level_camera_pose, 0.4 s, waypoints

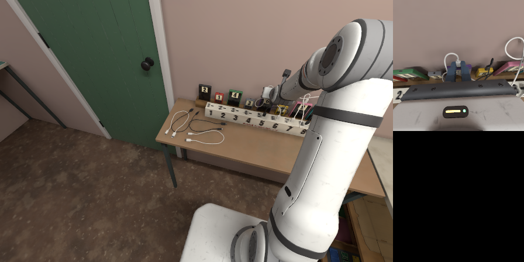R 371 523 652, 22 59 78, 96 0 -28, 11. Base. Camera 705, 0 78 62, 100 0 0
R593631413522559578596500472011 B500500500

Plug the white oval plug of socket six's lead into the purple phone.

R592634413522559578596500472006
